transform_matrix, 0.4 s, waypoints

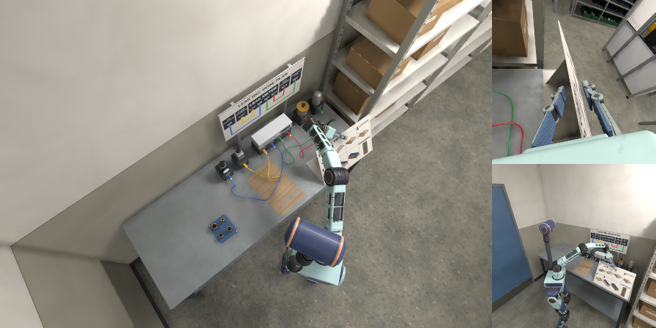R 708 49 1131, 31 -70 -64, -53 -69 50, 40. Base. Camera -229 260 2737, 35 17 -92, 30 -95 -6
matrix: 0.790 -0.529 0.309 0.708 -0.188 -0.689 -0.700 0.049 0.583 0.495 -0.644 1.131; gripper: 0.040
base: 0.000 0.000 0.000

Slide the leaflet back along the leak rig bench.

gripper: 0.001
